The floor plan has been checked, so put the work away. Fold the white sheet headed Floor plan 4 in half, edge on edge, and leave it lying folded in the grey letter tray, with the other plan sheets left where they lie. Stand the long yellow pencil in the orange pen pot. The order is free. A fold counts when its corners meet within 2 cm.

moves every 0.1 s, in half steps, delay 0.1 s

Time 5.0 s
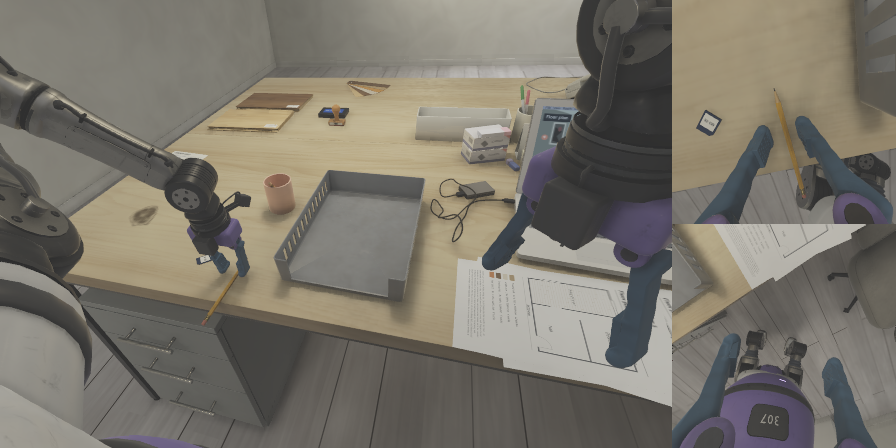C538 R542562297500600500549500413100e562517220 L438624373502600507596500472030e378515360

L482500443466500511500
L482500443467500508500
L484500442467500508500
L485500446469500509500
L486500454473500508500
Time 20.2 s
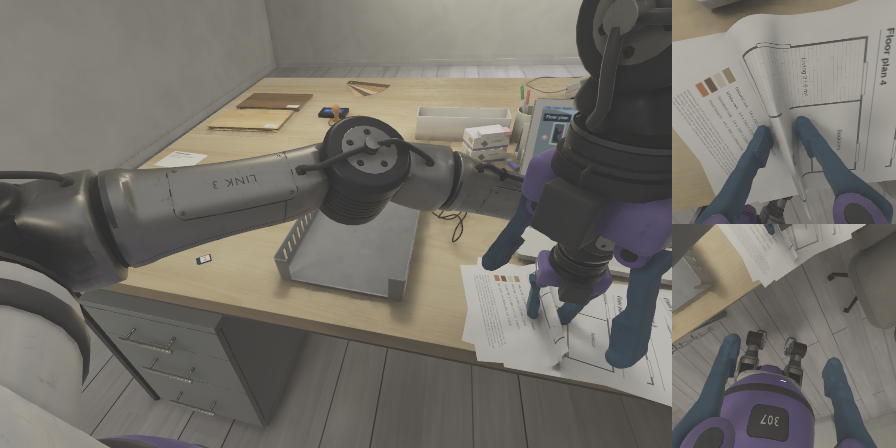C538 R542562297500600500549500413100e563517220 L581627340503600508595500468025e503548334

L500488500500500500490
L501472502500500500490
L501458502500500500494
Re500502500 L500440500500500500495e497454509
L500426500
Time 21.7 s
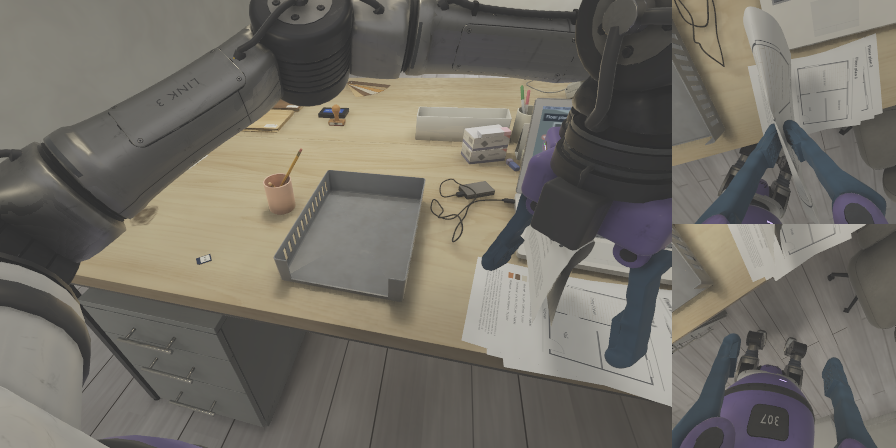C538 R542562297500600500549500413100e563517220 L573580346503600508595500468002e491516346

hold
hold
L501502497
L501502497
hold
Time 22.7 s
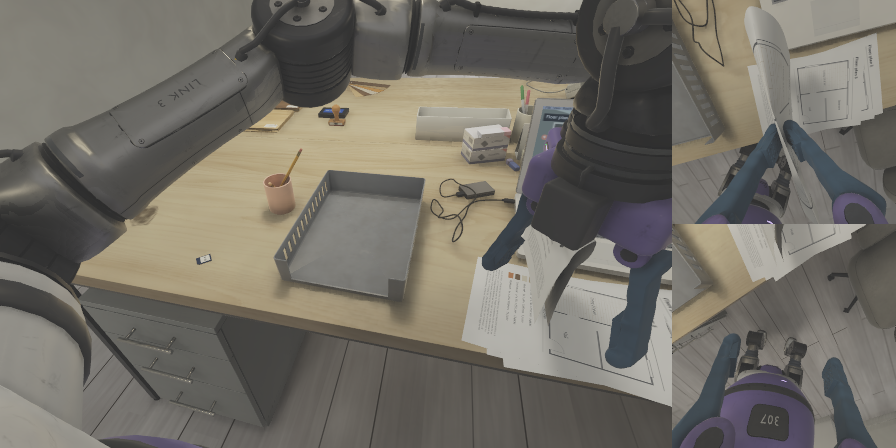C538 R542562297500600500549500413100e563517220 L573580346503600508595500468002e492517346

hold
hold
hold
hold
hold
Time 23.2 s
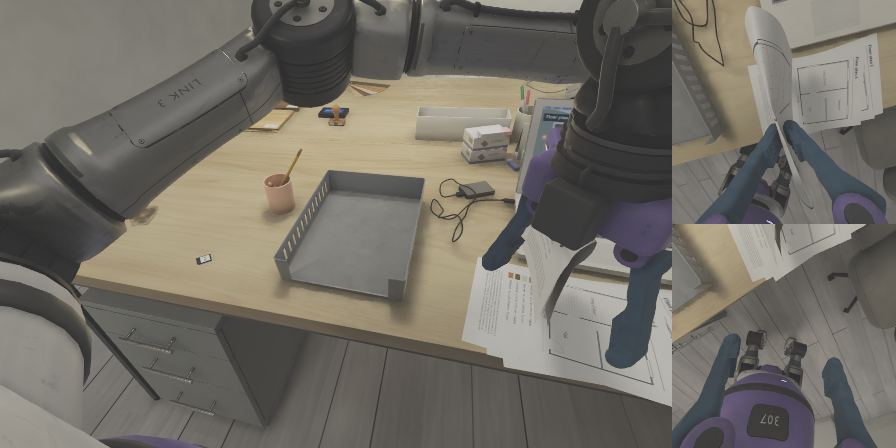C538 R542562297500600500549500413100e563517220 L573580346503600508595500468002e492517346

hold
hold
hold
hold
hold
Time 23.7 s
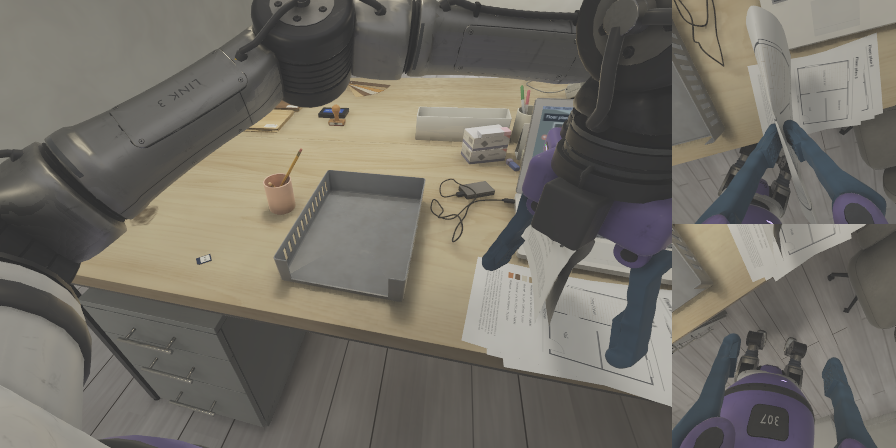C538 R542562297500600500549500413100e563517220 L573580346503600508595500468002e492517346

hold
hold
hold
hold
hold
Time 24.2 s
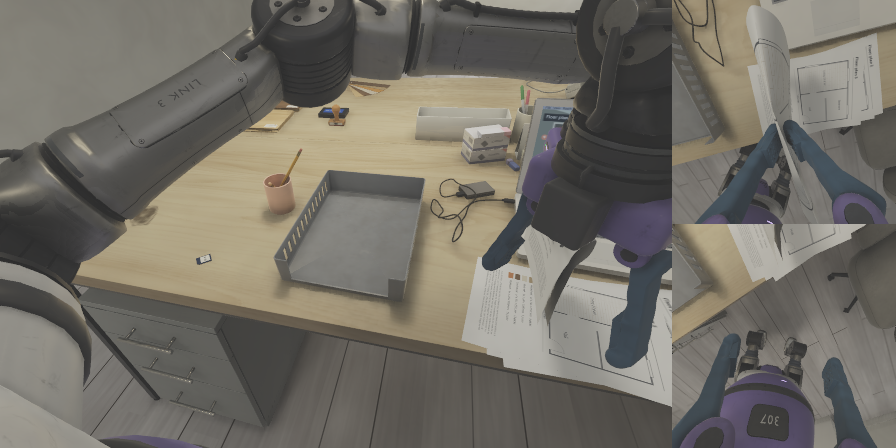C538 R542562297500600500549500413100e563517220 L573580346503600508595500468002e492517346

hold
hold
hold
hold
hold
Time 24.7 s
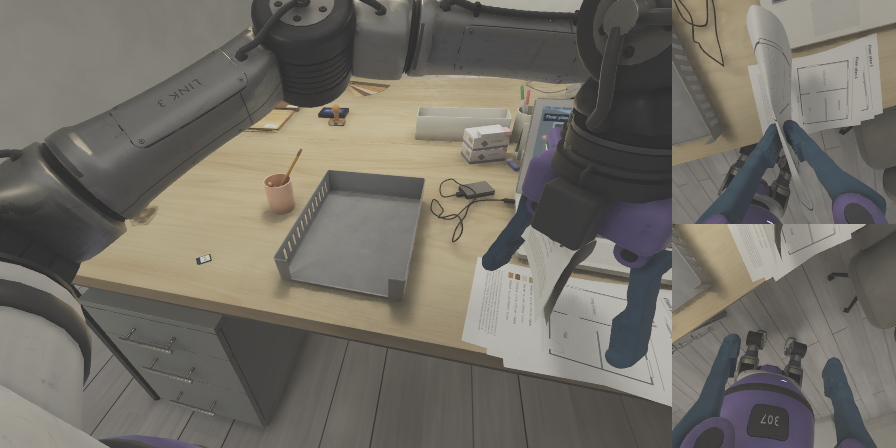C538 R542562297500600500549500413100e563517220 L573580346503600508595500468002e492517346

hold
hold
hold
hold
hold
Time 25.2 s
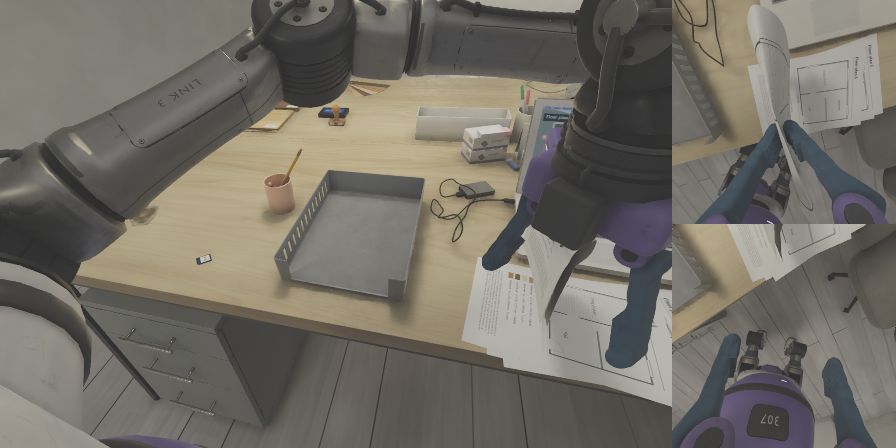C538 R542562297500600500549500413100e563517220 L573580346503600508595500468002e492517346

hold
hold
hold
hold
hold
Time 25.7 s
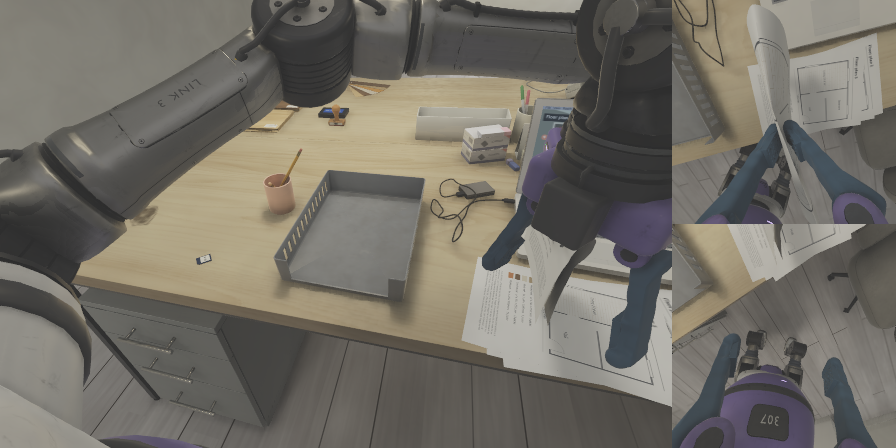C538 R542562297500600500549500413100e563517220 L573580346503600508595500468002e492517346

hold
hold
hold
hold
hold
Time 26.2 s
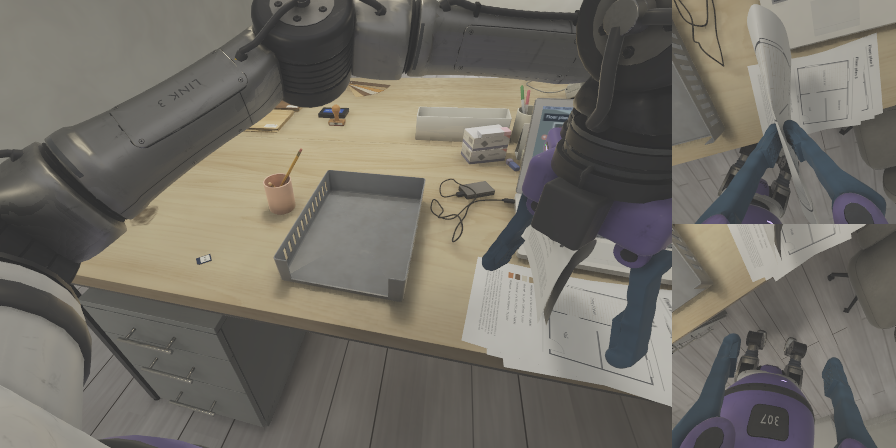C538 R542562297500600500549500413100e563517220 L573580346503600508595500468002e492517346

hold
hold
hold
L465504530498500492500
L430506557495500485500e408472589
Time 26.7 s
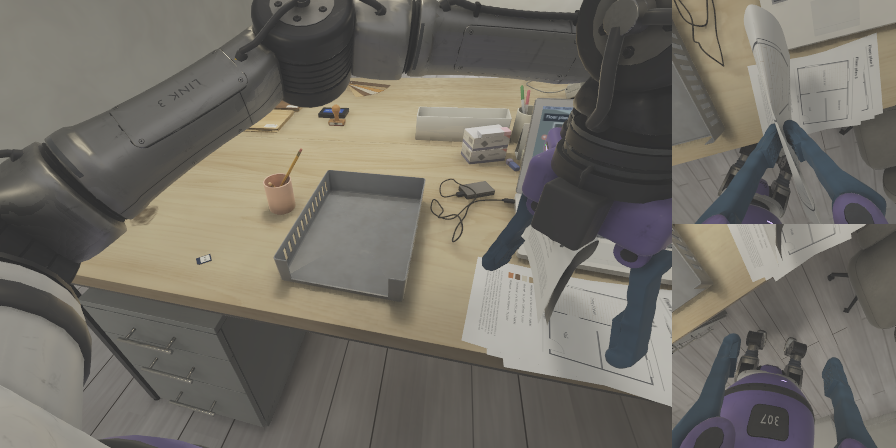C538 R542562297500600500549500413100e562517220 L572580346504600508595499468002e488515350

L417504570494500481500e390474591
L419506565493500483500e390488578
L421506562493500483500
L418508565493498483500
L418508565495498483500
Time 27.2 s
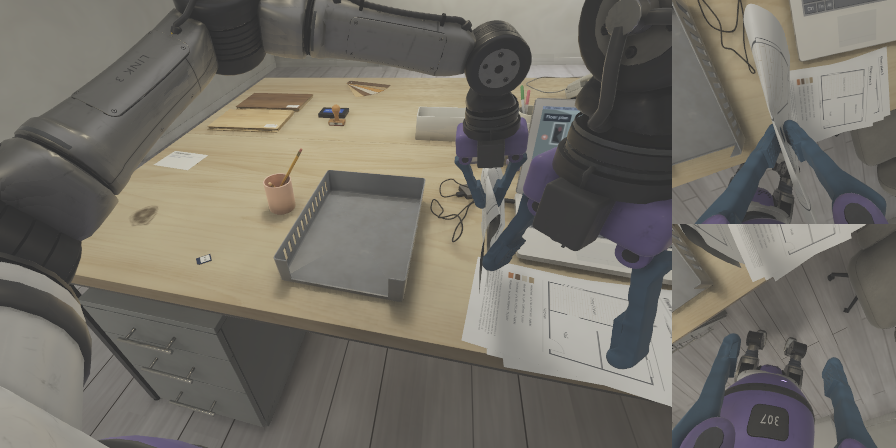C538 R542562297500600500549500413100e563517220 L552582363519598503593483469002e463512368

L419506565495500483500e385522540
L419506565493500483500e385538533
L419506565493500483500e385554527
L420508567495498483500
L422508566495498483500
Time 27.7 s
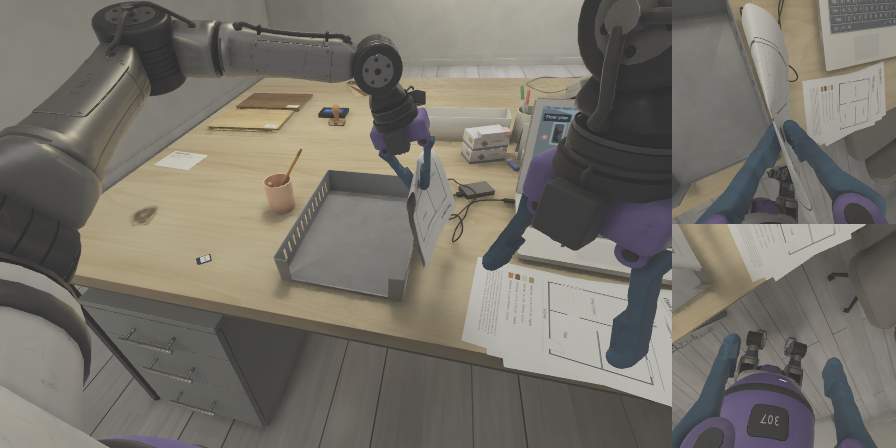C538 R542562297500600500549500413100e563517220 L527584383538593497589463471002e424525380

L425512561495500483500
L431522555493500483500
L446544542492500481500
L461566529494500479500
L474584516494500479500
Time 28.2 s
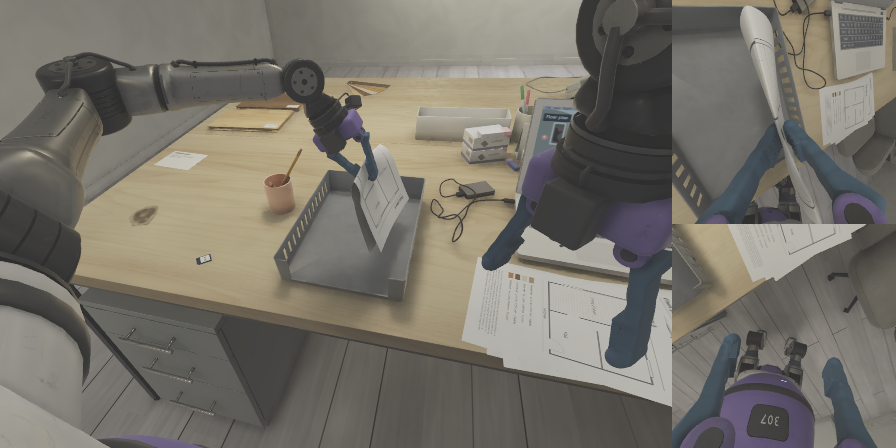C538 R542562297500600500549500413100e563517220 L509592397554584492580446475002e402537378

L483592507494500481500
L490586503496498489500
L492574502498498494500
L494568502
L494562502
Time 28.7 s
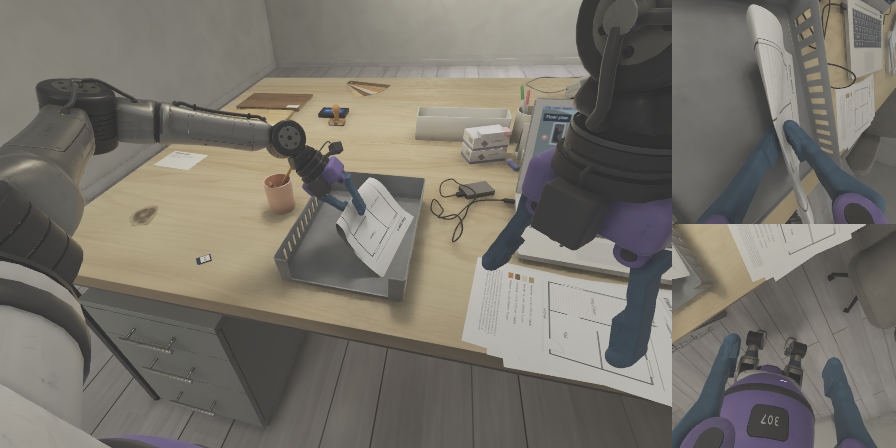C538 R542562297500600500549500413100e563517220 L505615399563577489573436477002e402541378

L496536501
L498510501
hold
hold
hold
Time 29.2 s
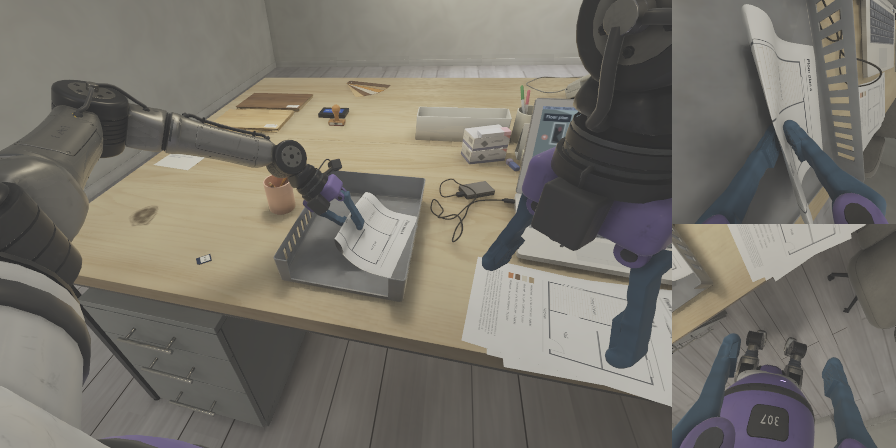C538 R542562297500600500549500413100e563517220 L505621399563577489573436477002e404542378

L500500500500500500523
hold
hold
hold
hold
hold
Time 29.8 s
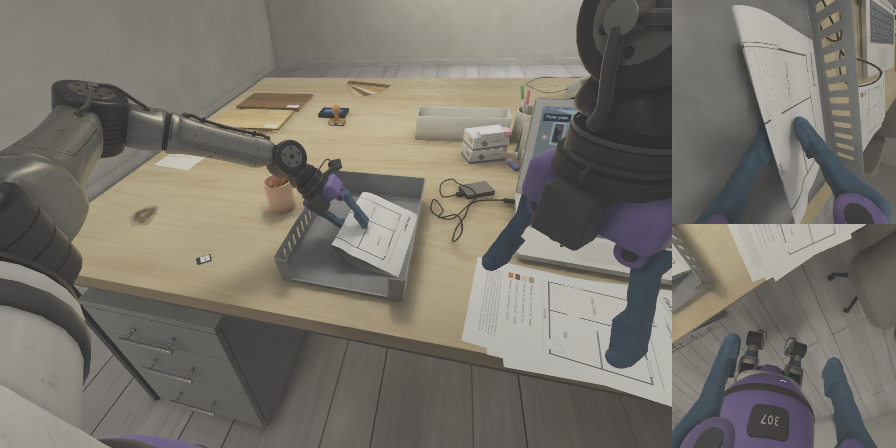C538 R542562297500600500549500413100e563517220 L505621399564577489573436477025e404542378

L498498501501500502500
L484486503505502515500
L471474507509502529500
L464470511511500534500
L464472513509498535509
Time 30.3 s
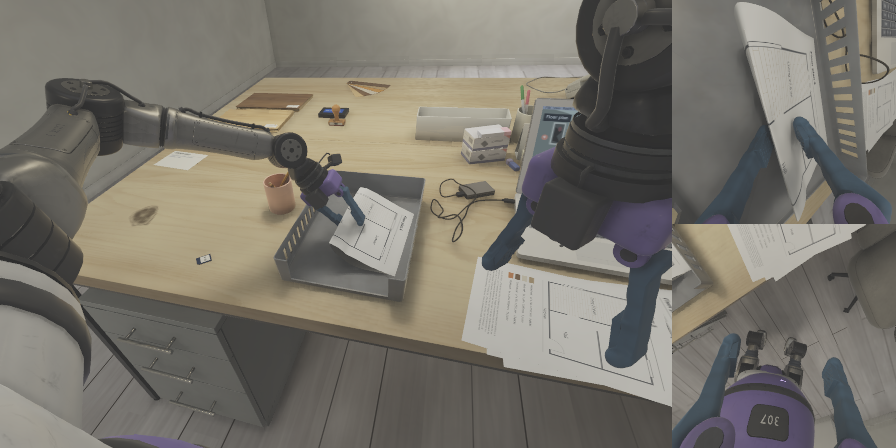C538 R542562297500600500549500413100e563517220 L500617400552585493581448474025e402540378

L470474511507500537500
L478476509507502537517
L481478508505502538500
L483480505503500537510
L485482505502500535500
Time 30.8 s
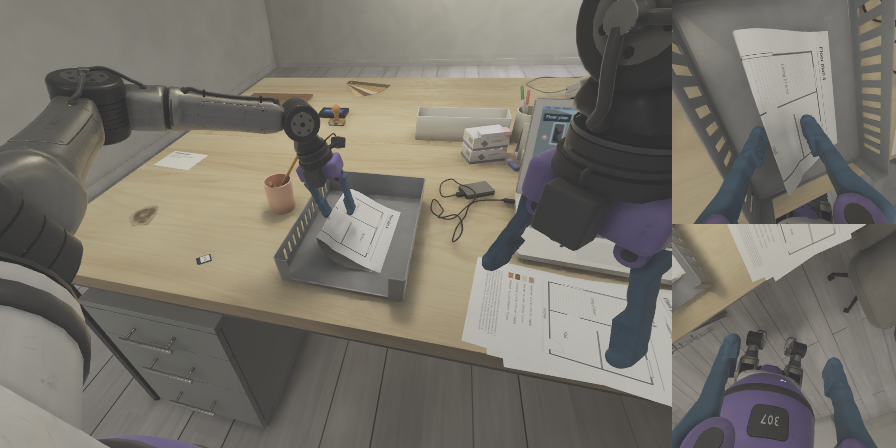C538 R542562297500600500549500413100e563517220 L493610403520598498594480471046e409536380

L487484504503502530500
L492490502502502520500
L494494502502500512500
hold
hold
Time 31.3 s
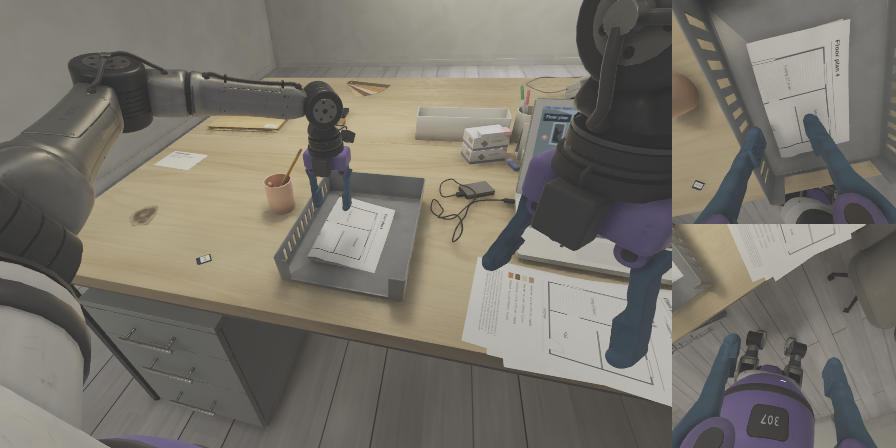C538 R542562297500600500549500413100e563517220 L490607404500600500596500470049e416534381

hold
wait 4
L500500500500546500514
L500500500500590500526
L500502500500604500500
L500500500500604500517
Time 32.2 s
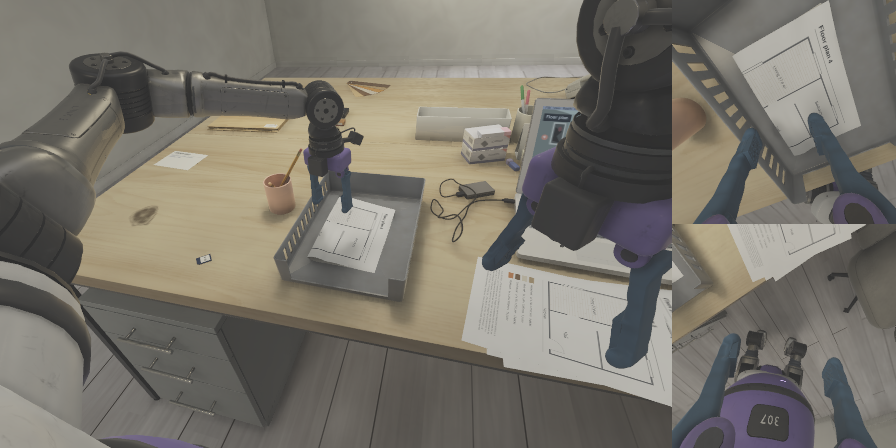C538 R542562297500600500549500413100e563517220 L490607404500600500574500433074e416535381

L500500500500604500500e504498501
L500500500500604500514
L500500500500604500500
L498506501500598500500
L489540504500560500500
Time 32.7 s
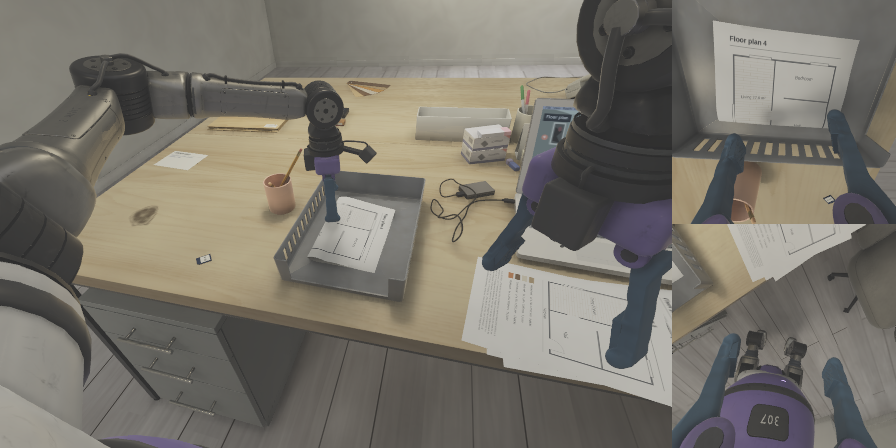C538 R542562297500600500549500413100e563517220 L490608403500600500483500401100e415535381

L479574506500520500500e500510500
L479576506
L489560504
L494548502
L498536501
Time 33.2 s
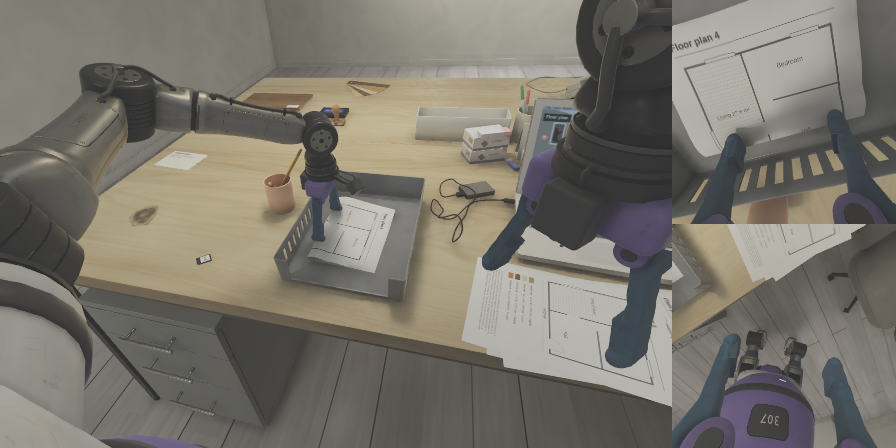C538 R542562297500600500549500413100e562517220 L487623405500600500466500406100e416538381

L500518500
hold
hold
hold
L498462501
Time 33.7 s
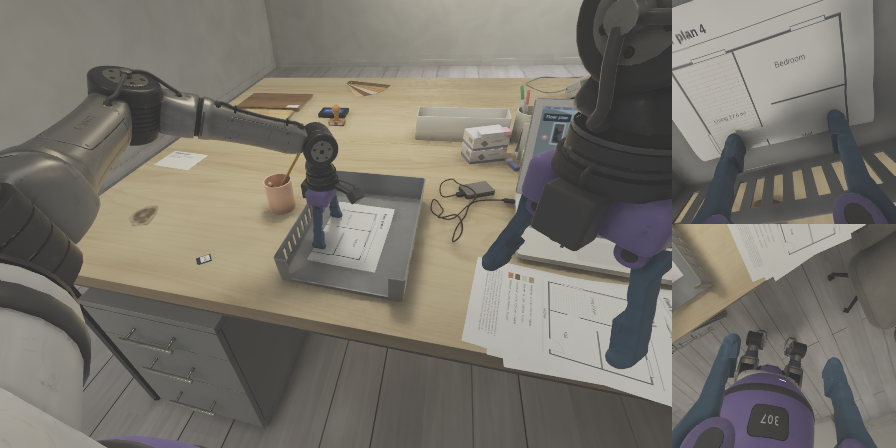C538 R542562297500600500549500413100e562517220 L486627405500600500466500406100e417539381

L498416501
L502394499
L501392497
L500394500e484476495
L500404500
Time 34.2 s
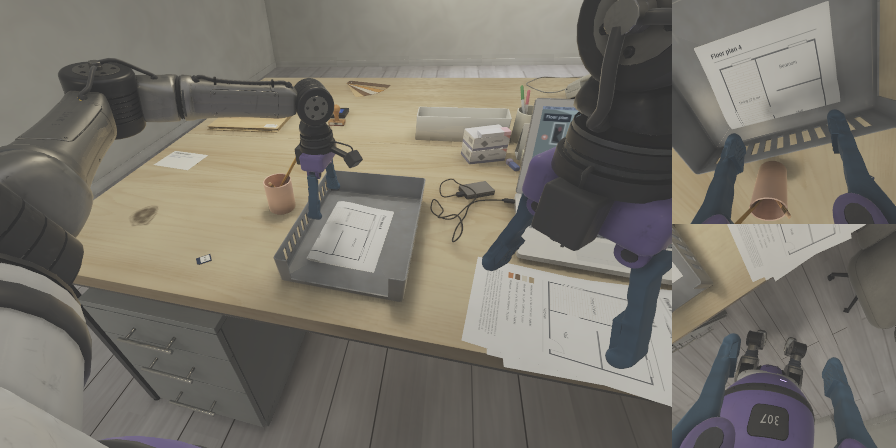C538 R542562297500600500549500413100e562517220 L486601405500600500467500406100e411535380

L500440500
L500480500
hold
hold
hold
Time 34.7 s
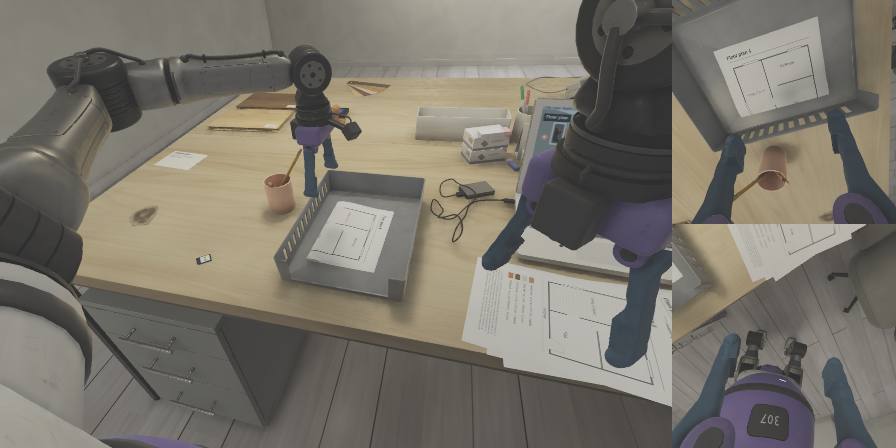C538 R542562297500600500549500413100e562517220 L486593405500600500467500406100e410533379

hold
hold
hold
hold
hold
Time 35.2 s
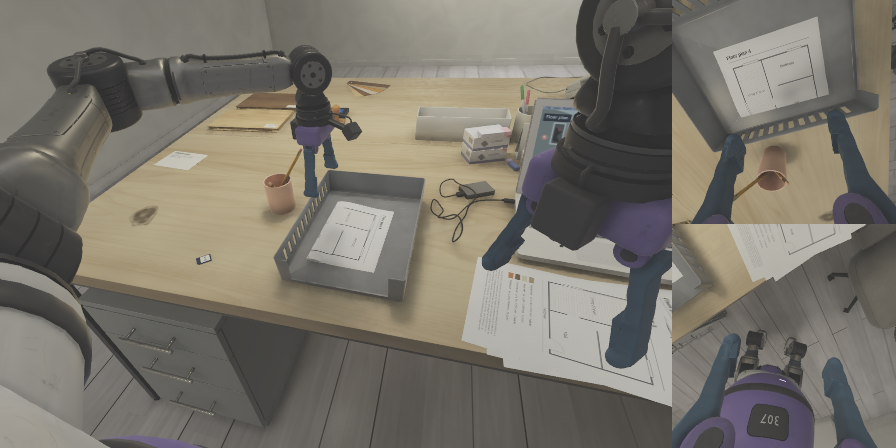C538 R542562297500600500549500413100e562517220 L486593405500600500467500406100e410533379

hold
hold
hold
hold
hold
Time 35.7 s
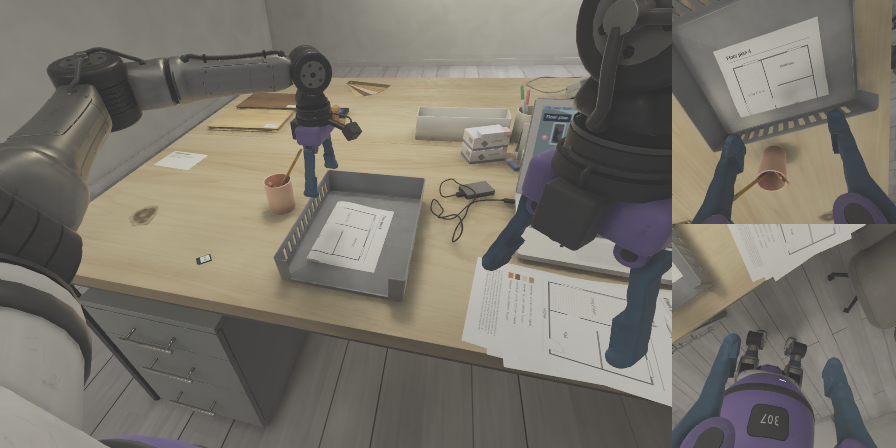C538 R542562297500600500549500413100e562517220 L486593405500600500467500406100e410533379

done
